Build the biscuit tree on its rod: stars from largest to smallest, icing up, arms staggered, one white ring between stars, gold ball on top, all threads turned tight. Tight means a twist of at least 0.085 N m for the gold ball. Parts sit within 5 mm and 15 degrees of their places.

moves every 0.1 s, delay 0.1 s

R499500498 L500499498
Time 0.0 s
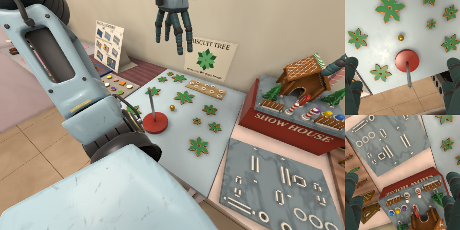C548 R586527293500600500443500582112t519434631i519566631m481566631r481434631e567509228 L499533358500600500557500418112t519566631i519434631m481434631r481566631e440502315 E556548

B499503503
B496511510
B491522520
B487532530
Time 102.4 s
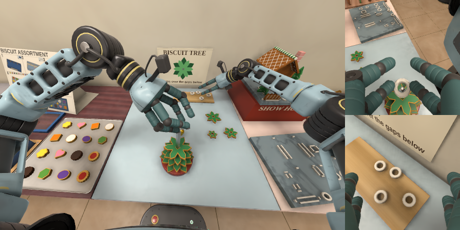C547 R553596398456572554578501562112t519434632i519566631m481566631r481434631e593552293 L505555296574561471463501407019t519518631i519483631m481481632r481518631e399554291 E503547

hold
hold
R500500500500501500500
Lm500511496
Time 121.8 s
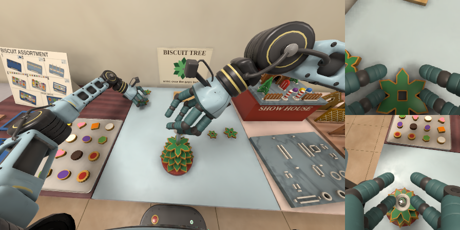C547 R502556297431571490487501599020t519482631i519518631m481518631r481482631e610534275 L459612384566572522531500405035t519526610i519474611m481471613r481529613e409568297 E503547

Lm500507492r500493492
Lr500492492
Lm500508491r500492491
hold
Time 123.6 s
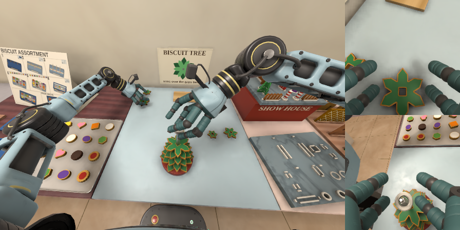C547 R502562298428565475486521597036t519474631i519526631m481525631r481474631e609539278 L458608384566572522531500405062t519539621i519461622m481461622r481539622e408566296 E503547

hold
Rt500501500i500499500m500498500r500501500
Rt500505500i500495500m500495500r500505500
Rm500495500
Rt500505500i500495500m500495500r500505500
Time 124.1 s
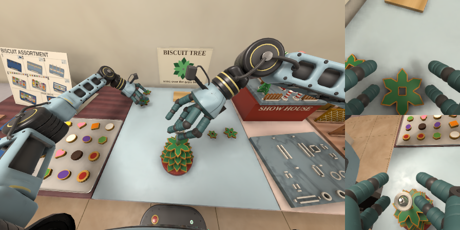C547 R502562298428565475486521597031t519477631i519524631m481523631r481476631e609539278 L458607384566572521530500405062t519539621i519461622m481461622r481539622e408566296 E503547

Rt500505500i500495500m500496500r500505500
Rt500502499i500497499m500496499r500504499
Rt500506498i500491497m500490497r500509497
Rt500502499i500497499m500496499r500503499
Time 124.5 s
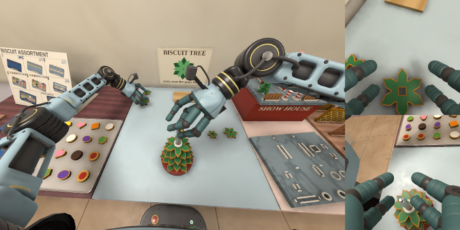C547 R502562298428565475486521597021t519482630i519519631m481518631r481482631e609539278 L458607384566572521530500405062t519539621i519461622m481461622r481539622e408566296 E503547

Rt500505499i500492498m500493498r500508498
Rt500497501i500503501m500503501r500498501
Rt500498502i500503502m500505502r500496502
hold
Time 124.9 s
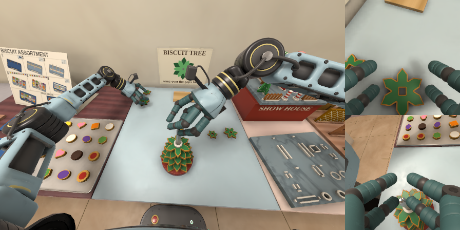C547 R502562298428565475486521597014t519484630i519514629m481514630r481486630e609539278 L458607384566572521530500405062t519539621i519461622m481461622r481539622e408566296 E503547

Ri500502501m500503501
R500500498503500499500
R500499498506500499500
R500499496510500498500
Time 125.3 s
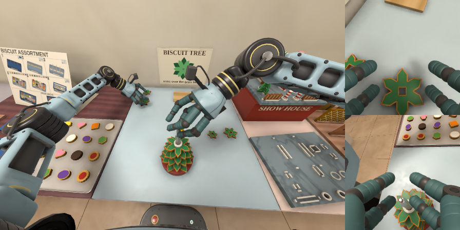C547 R502562298428566476486520597018t519483632i519517631m481517631r481483631e609539278 L458607384566572521530500405062t519539621i519461622m481461622r481539622e408566296 E503547

R500499495513500498500
R500499495515500497500
R500499495514500497500
R500499496511500498500
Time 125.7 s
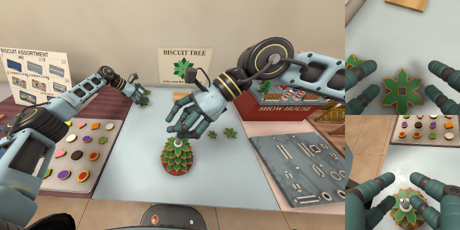C547 R502562297430571487487506599018t519483632i519517631m481518631r481482631e610537276 L458607384566572521530500405062t519539621i519461622m481461622r481539622e408566297 E503547

hold
hold
hold
hold
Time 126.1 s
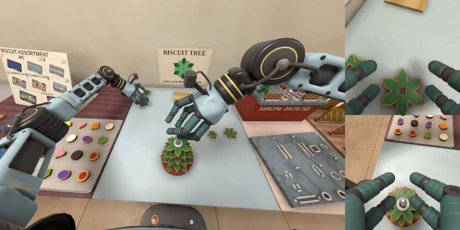C547 R502562296431572491487500599018t519483632i519517631m481518631r481482631e610536275 L458607384566572521530500405062t519539621i519461622m481461622r481539622e408566297 E503547

R500491499 L500503499
R501482500501501500500 L500506499500499500500
R504469508501503500500e497488498 L500510499
R508464517500506501500t500495500i500505500m500505500r500495500e497487497 L500511499
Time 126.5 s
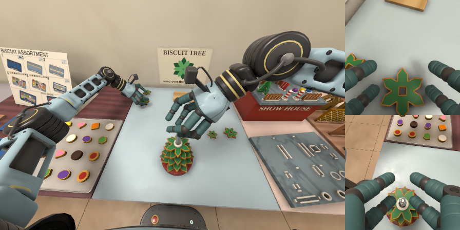C547 R502558297431572492488499599018t519483632i519517631m481518631r481482631e610534275 L458609384566572522531500405062t519539621i519461622m481461622r481539622e408566296 E503547

R515478532500511502500t500492500i500508500m500508500r500492500 L501511499
R520499545500515502500 L503510499t500494494i500509492m500508492r500492492
R525519555500518503500i500505500 L504509499t500491494i500506496m500507496r500494496
R527529559500519503500 L504507500t500497499i500505499m500505499r500495499
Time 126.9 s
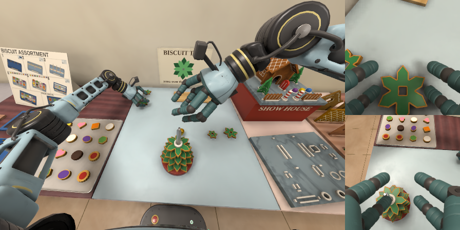C547 R508555312429570502503500600034t519475632i519525631m481525631r481475631e611534274 L459612384566572522531500405049t519532616i519467617m481467617r481533617e409568297 E503547

R528533560501520503500e508516496 L503505499t500494495i500505495m500506495r500494495
R528535560501520502500e506515498 L504506499
R528536561501521502500e504514500 L503506500m500498500r500502500
R528536561502521502500e502513502 Lt500498497i500503496r500503502
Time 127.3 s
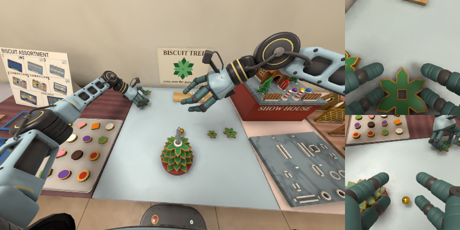C547 R516566331429568518524500597035t519475632i519526631m481526631r481475631e613540273 L459613385566572522531500405039t519527612i519472613m481468615r481531615e410568297 E503547

R528536560502521503500e500512504 L501503500t500500499i500501500m500502500r500498500
R528536561502520503500e498511506 L501500499t500498500i500504500m500507498r500494498
R527536561502520502500 L501493499t500496499i500507498m500511496r500489496
R527536560502520502500 L501482498t500494498i500509497m500513495r500487495
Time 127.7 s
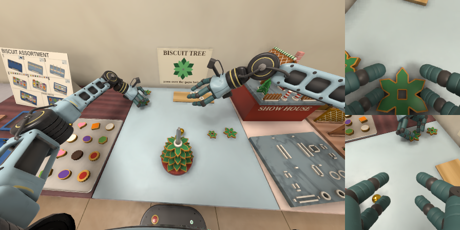C547 R524577351432565533544500590035t519475632i519526631m481526631r481475631e613543274 L460612384566572522531500405031t519524611i519477611m481470615r481530615e410568297 E503547

R527535559502521502500 L504464492500503499500t500496498i500506497
R528535558503521502500 L508449482500507499500t500503500i500495499m500505495r500496495
R528535558503521502500 L515445469500513500500i500493501r500495495
R527535559503521502500 L521447458500518500500i500494501m500506494r500494494
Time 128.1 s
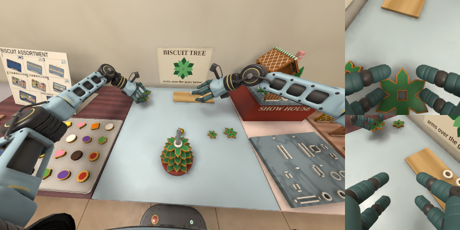C547 R533588369439563548562500578035t519475632i519526631m481526631r481475631e610547279 L463598379567572517524500403034t519525610i519475610m481470614r481530614e406564296 E503547

R527535559503520502500e479510522 L526453449500523500500m500507493r500494494
R526534556503520501500e477511523 L529457444500525500500m500507493r500494493
R521527547503517501500e479511519 L529459441499527500500m500507492r500493493
R516520535503513501500e482510516 L530461439499527500500m500508492r500493492
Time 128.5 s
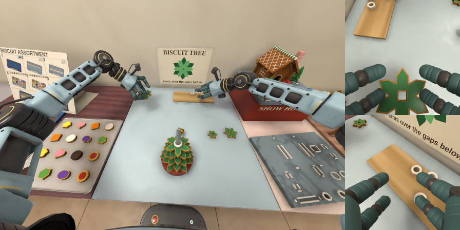C547 R540598387449561560576500565035t519475632i519526631m481526631r481475631e604551285 L472585362569572500499501400036t519526610i519474610m481471613r481529613e402560293 E503547

R510512521 L530461439499528500500m500508491r500492492
L530461439499527500500r500492491
L530461439499528500500m500509490r500491490
L530461439499528500500e511487508
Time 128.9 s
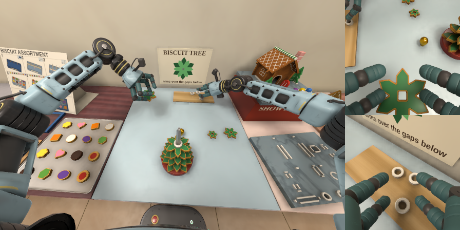C547 R542600391451560563579500561035t519475632i519526631m481526631r481475631e601552287 L481573344566572480471500404036t519526610i519474610m481471613r481529613e403556294 E503547

L530462439499528500500m500510489r500490489e515486509
L531461439499527499500m500510488e517485510
L531463439499527499500m500511488r500489488
L531465438500528500500m500511487r500489487
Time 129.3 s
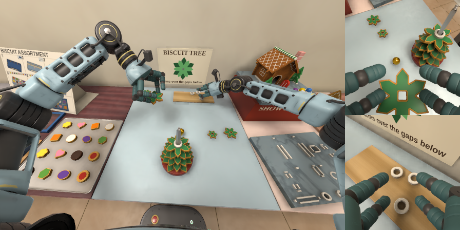C547 R542600391451560564579500561035t519475632i519526631m481526631r481475631e601552287 L489563327559572464448500414036t519526610i519474610m481471613r481529613e407552297 E503547

L531473437500528500500
L532481435500528500500m500512486r500488486
L533491434499527500500e529496512
L532499436499526500500e529498511
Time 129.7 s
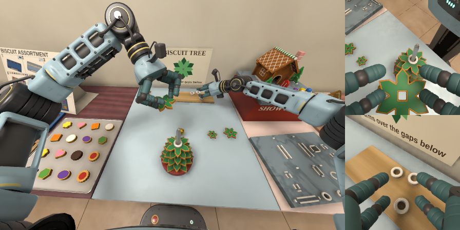C547 R542600391451560564579500561035t519475632i519526631m481526631r481475631e601552287 L501556305544573448424500435036t519526610i519474610m481471613r481529613e415549300 E503547

L526504446499522500500
L520505458499517499500
L512503474
hold
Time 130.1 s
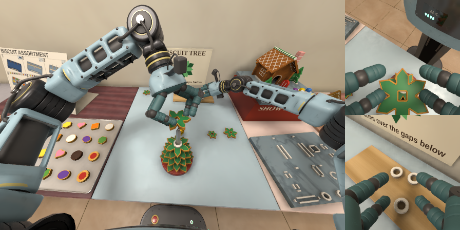C547 R542600391451560564579500561035t519475632i519526631m481526631r481475631e601552287 L506557294535572441414500449036t519526610i519474610m481471613r481529613e421549303 E503547

L501500493
L500500497500501500500
hold
Lr500487486
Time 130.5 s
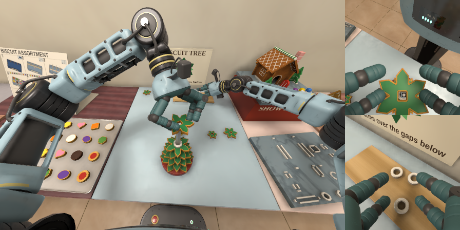C547 R542600391451560564579500561035t519475632i519526631m481526631r481475631e601552287 L507557292534572440413500451036t519526610i519474610m481471613r481529613e422549303 E503547

hold
Lm500513485
hold
R498498498 L498500499
hold
Lr500487485
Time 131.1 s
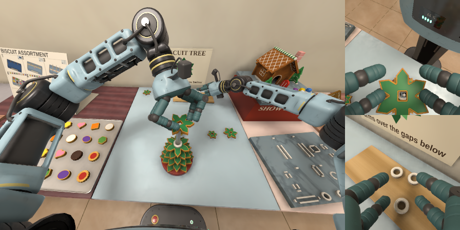C547 R542600391451560564579500561035t519475632i519526631m481526631r481475631e601552287 L507558292534572440413500451036t519526610i519474610m481471613r481529613e422549303 E503547

R499499499
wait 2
L499502498
L499504497
L499507497501500500500
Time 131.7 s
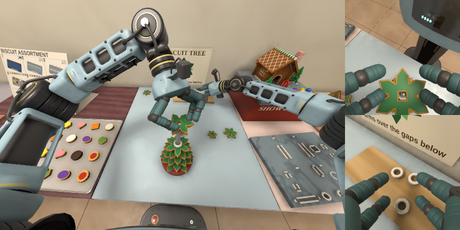C547 R542600391451560564579500561035t519475632i519526631m481526631r481475631e601552287 L507558292534572440413500451036t519526610i519474610m481471613r481529613e422550303 E503547

L499509497
L499511498501500501500
L499511498r500486485
L499512498m500514485
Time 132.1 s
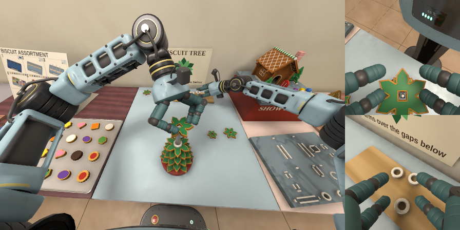C547 R542600391451560564579500561035t519475632i519526631m481526631r481475631e601552287 L507561292534573440413500451036t519526610i519474610m481471613r481529613e421551303 E503547

L499511499
L499511499
L499509499
hold
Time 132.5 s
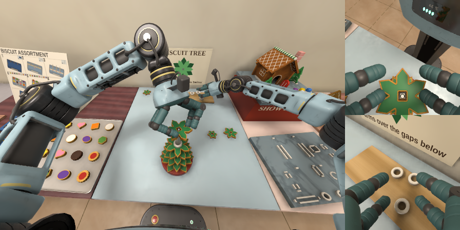C547 R542600391451560564579500561035t519475632i519526631m481526631r481475631e601552287 L506564292534573440413500451036t519526610i519474610m481471613r481529613e420553303 E503547

hold
hold
hold
R499506498 L499504499500501499500
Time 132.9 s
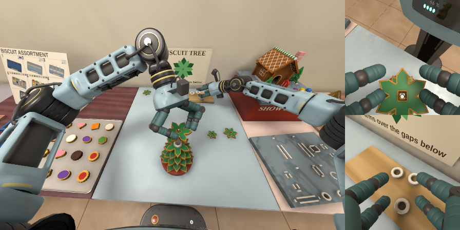C547 R542600391451560564579500561035t519475632i519526631m481526631r481475631e601552287 L506566292533573440413500451036t519526610i519474610m481471613r481529613e420553303 E503547

R499513498499501500500 L499510499
R499519498 L500520499
R499521499 L500529499
R499517499 L500532499e495512498
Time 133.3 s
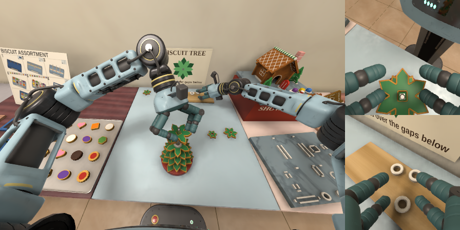C547 R542605391452560563580500560035t519475632i519526631m481526631r481475631e600554288 L507570292534573440413500451036t519526610i519474610m481471613r481529613e420556303 E503547

R499512498t500506500i500495500m500494500r500506500 L499530499501500500500e496512498
R499507498 L499523499e496509498
R499504498t500506500i500495500m500494500r500506500 L499515499r500485485e499507499
Ri500495500m500496500r500504500 Lm500515485e498503499
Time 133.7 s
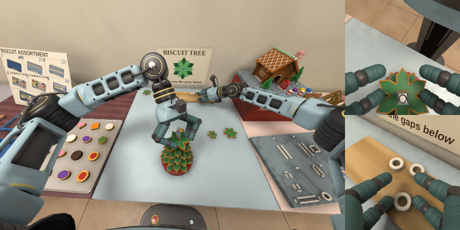C547 R542608391452560564580500560024t519481632i519521631m481521632r481480631e600556288 L506579292533573440413501452036t519526610i519474610m481471613r481529613e418560302 E503547

Rt500503499i500496499m500495499r500504499 L499503500t500506506i500493506m500510493r500490493
R499500499t500506498i500492498m500490497r500509497 L498497503t500514515i500485515m500503508r500497508
R499498499t500500499i500499500m500496499r500503499 L496492506t500512513m500502510r500498510
R499491499r500503500 L496492506t500508508m500501511r500499511
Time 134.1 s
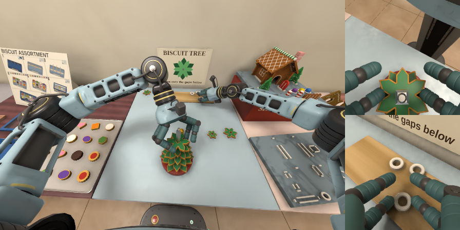C547 R542608391452560563580500560016t519484630i519516630m481519631r481481631e600556288 L506578293534573440413501452062t519539624i519461624m481469621r481531621e418559302 E503547

R499482497500499500500t500497501i500502501m500497500 L497494503t500503502m500499508r500501508
R495468487500496500500t500499501m500496500r500504500 L498490501m500497506r500502506
R489458476500492500500r500504499 L497484503m500496503r500504503
R483456462500488500500m500496499r500505499 L490479517m500495501r500505501
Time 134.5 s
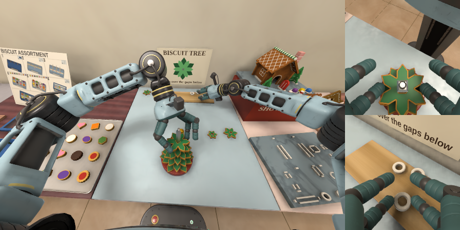C547 R541601388450560562578500563019t519482631i519517631m481519632r481480632e602552286 L505576294534573440413501451066t519541625i519459625m481466627r481533627e418558302 E503547

R478458451500484500500m500495498 L480476533m500494499r500506499
R476461444500481500500r500505498 L468475543500496500500m500494498r500506498
R474462442500480500500r500506498 L459474543500492500500
R474463440500480500500e517491480 L454474529500486500500e468489485
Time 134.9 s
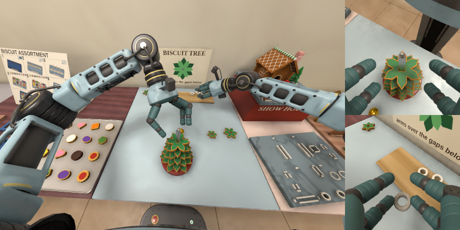C547 R534588373440560553566500575019t519482631i519518631m481519631r481481632e609548280 L497568305536573441414501449066t519541625i519459625m481460626r481540626e416555301 E503547

R473463440500480500500m500495499r500506498e514490482 L451475512500481500500e456491477
R473463439500480500500m500494498 L452477498500477500500e446493469
R473463440500479500500r500507498 L453477490499475500500
R473464440499479500500 L454478486499474500500
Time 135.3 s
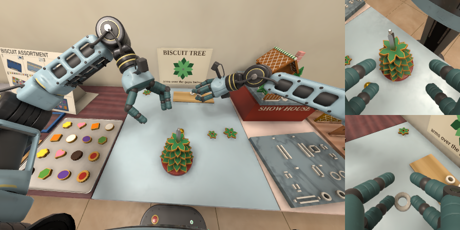C547 R525575352430560538547499588019t519482631i519518631m481519631r481481632e614545274 L481560308550573452430501428066t519541625i519459625m481459626r481541625e401552293 E503547

R474464440499479500500 L455478485499474500500
R474465440499480500500m500493498 L456479485499475500500
R474464440500480500500r500507497 L458480486499476500500
R474464440500480500500r500508497 L465483488499481500500
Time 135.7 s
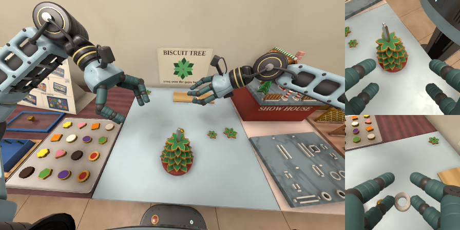C547 R518566336424560524530500595019t519482631i519518631m481519631r481481631e616543271 L470554304560572466450501414066t519541625i519459625m481459626r481541625e387551279 E503547

R474465440499479500500e498490500 L474488491499486500500
R474468439499479500500e497488501 L485493494499492500500
R474474438499479500500m500492498e496489502 L493496497
R474482436500479500500e496492503 L498498498500498500500
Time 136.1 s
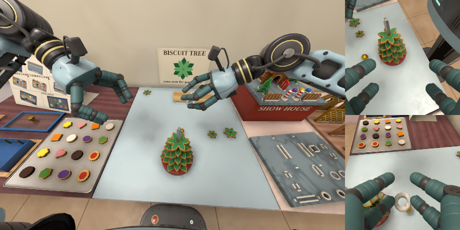C547 R510556317421561508510500600019t519482631i519518631m481519631r481482631e615540271 L463551302564572473461500408066t519541625i519459625m481459626r481541625e382551271 E503547

R475491437499480500500r500508498e496496505
R479498447499483501500e496498505
R484503460499487501500
R491503475m500492498r500509497 L500500499
